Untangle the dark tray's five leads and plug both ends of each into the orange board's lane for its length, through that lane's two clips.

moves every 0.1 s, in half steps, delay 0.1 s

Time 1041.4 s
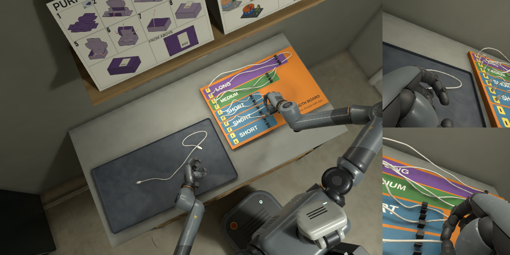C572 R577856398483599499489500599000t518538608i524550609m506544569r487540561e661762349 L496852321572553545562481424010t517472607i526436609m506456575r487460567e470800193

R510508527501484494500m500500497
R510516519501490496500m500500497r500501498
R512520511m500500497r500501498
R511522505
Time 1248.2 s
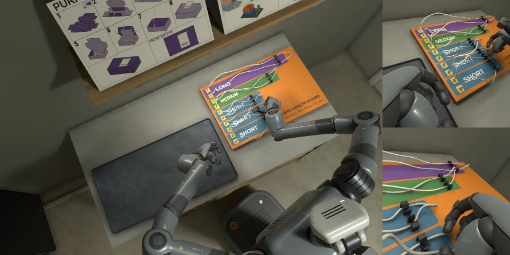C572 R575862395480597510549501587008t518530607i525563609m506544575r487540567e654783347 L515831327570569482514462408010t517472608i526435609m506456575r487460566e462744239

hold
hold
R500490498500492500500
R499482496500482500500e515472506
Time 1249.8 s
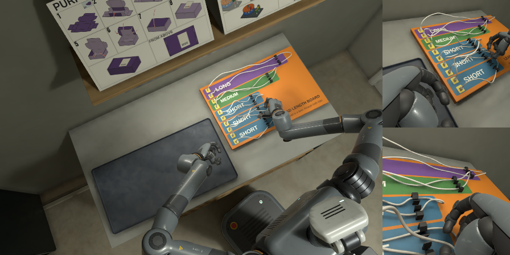C572 R576862392479598504527501596008t518530607i525563609m506544575r487540567e659777347 L515831327570569482514462408010t517472608i526435609m506456575r487460566e462744239

hold
R500500498
hold
R500500500
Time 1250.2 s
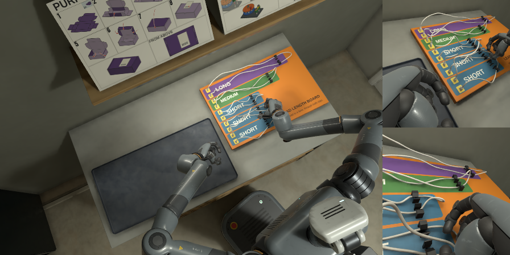C572 R577863392479598505527501596008t518530607i525563609m506544575r487540567e659777347 L515831327570569482514462408010t517472608i526435609m506456575r487460566e462744239

R499500504
R499498504t500503500i500497500
R500498502t500505500i500495500
Ri500495500
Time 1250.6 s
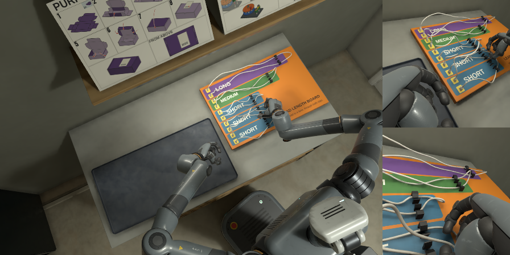C572 R576863393479598504527501596006t518531607i525562609m506544575r487540567e659777347 L515831328570569482514462408010t517472608i526435609m506456575r487460566e462744239

Ri500495500
Rt500502500i500495500
Rt500502500i500495500
Rt500503500i500495500
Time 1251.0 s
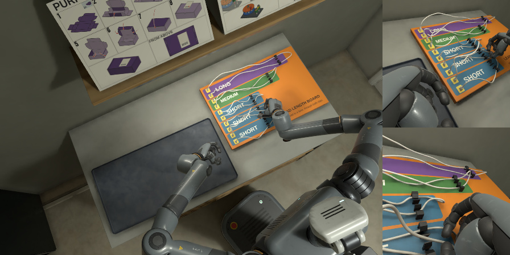C572 R576863393479598505527501596000t518535607i525555609m506544575r487540567e659777347 L515831327570569482514462408010t517472608i526435609m506456575r487460566e462744239

Rt500504500i500495499
Rt500504500i500495499
Rt500504500i500495499
Rt500505500
Rt500502499i500497498m500499499
Rt500506496i499494495m500499497r500501498
R500500500500498500500t500509495i499491493r500500497
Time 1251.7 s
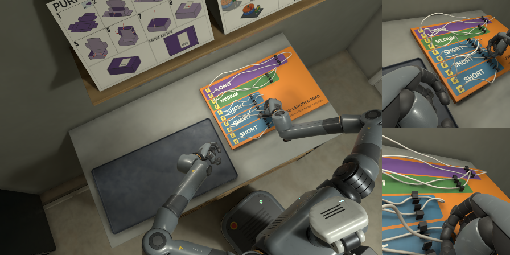C572 R576863393479598505527501596000t518538609i524551611m506544575r487540567e659777347 L515831327570569482514462408010t517472608i526435609m506456575r487460566e462744239

R503498497500492498500m500500497
R506498493499484494500m500500497r500500497
R508498492498478491500m500500497r500500497
R511498488498472489500m500500497r500500497
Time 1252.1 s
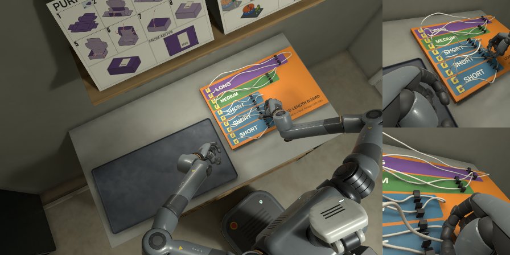C572 R577863392481598503521501598000t518538608i524551610m506544571r487540564e660776347 L515831327570569482514462408010t517472608i526435609m506456575r487460566e462744239

R511498486498470489500m500500497r500500497
R511498486498470489500m500500497r500500497e507470504
R511498488501470488500m500500497
R510500486501470488500m500500497r500501498
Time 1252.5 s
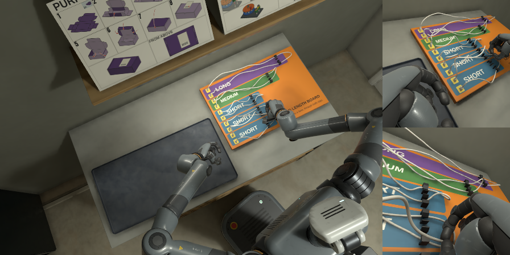C572 R580863389489599499500501600000t518538608i524551610m506544568r487540560e662770347 L515831327570569482514462408010t517472608i526435609m506456575r487460566e462744239

R508502483500472490500r500501498
R510502486502474490500m500501498
R507502489502480492500r500501499
R506502493501486494500
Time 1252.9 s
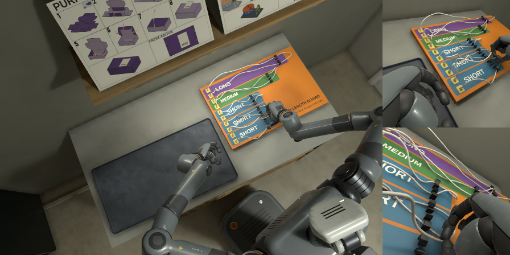C572 R582863386498600498478501598000t518538608i524551610m506544564r487541557e664767347 L515831327570569482514462408010t517472608i526435609m506456575r487460566e462744239

Rr500502499
R500500498500498500500
hold
hold
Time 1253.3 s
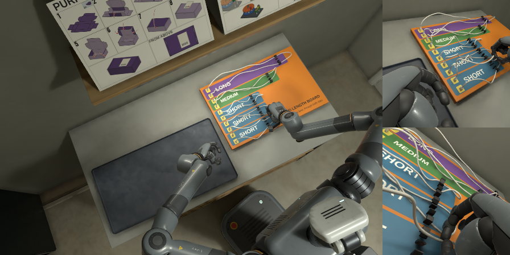C572 R583863385501600499472501596000t518538608i524551610m506545564r486543556e664766347 L515831327570569482514462408010t517472608i526435609m506456575r487460566e462744239

R498502500502498492500
R499506498504498482500
R497508497507498477500
R495508497508498475500
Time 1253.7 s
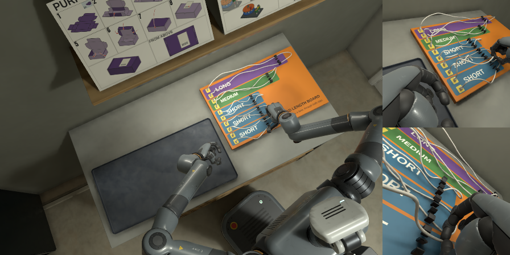C572 R583864385509600501471502596000t518538608i524551610m506545564r486543556e663767348 L515831327570569482514462408010t517472608i526435609m506456575r487460566e462744239

R497508497507498477500
R498510500506500483500
R499512498503500486500
R497512497502500490500
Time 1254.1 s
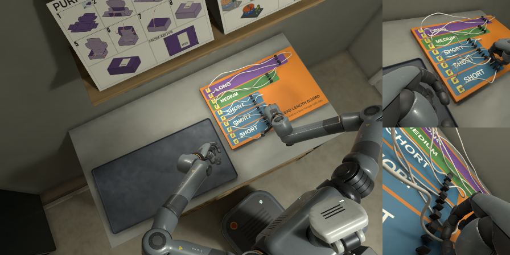C572 R583866385524597506470502595000t518538608i524551610m506545564r486543556e658773349 L515831327570569482514462408010t517472608i526435609m506456575r487460566e462744239

hold
hold
R500500500
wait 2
R500502502501500494500
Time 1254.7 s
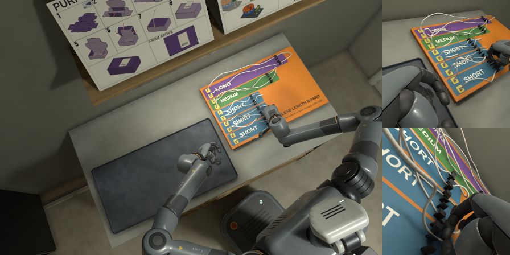C572 R582867385527596507470502595000t518538608i524551610m506545564r486543556e655775350 L515831327570569482514462408010t517472608i526435609m506456575r487460566e462744239

R500502502505500489500
R500502502504500491500
R499502506501500494500
R498502510501502496500
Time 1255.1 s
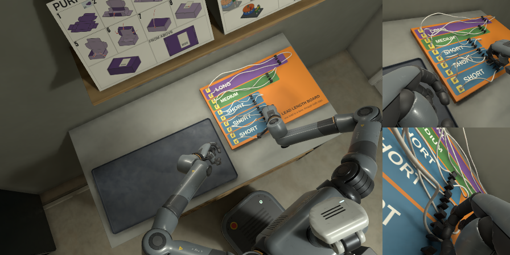C572 R582867385532594509470501595000t518538608i524551610m506545564r486543556e654777350 L515831327570569482514462408010t517472608i526435609m506456575r487460566e462744239

R497502512
R498502508500502500500e493498504
hold
hold
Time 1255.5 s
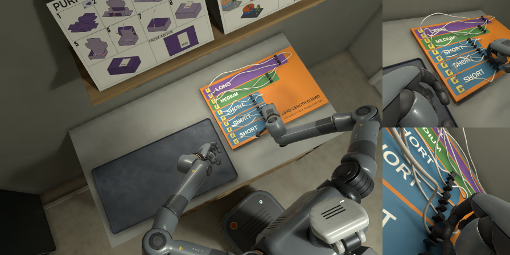C572 R582867387534594509472501596000t518538608i524551610m506545564r486543556e652777351 L515831327570569482514462408010t517472608i526435609m506456575r487460566e462744239

hold
R502502500496500507500
R502502500494500517500
R503500503493500519500
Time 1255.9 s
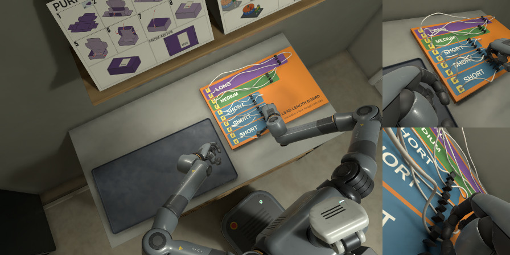C572 R582867387532595508471502596000t518538608i524551610m506545564r486543556e653776351 L515831327570569482514462408010t517472608i526435609m506456575r487460566e462744239

R504500501494500515500t500508496
Rt500505497i500496496m500500502r500499502
Rt500499499i501504498m500499507r500499505
R500498500500500502500t499494499i501509499m500500508r500497508
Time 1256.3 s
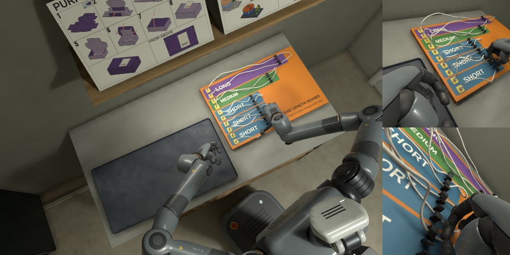C572 R582867387521598504471502596000t518538608i524551610m506545564r486543556e657774350 L515831327570569482514462408010t517472608i526435609m506456575r487460566e462744239

Rt499493500i501510500r500498507
Rm500500505r500499506
R500500500i500503500
hold
